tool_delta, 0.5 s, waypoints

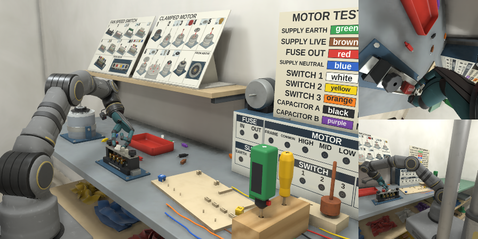R -207 358 1132, -22 66 -72, 94 33 2, 10, tips 13 23 104, 13 55 106, 5 36 62. Base. Camera 442, 0 23 97, 100 0 0

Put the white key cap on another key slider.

R500500500500500500492t500505500i500494500m500500500 B500500500
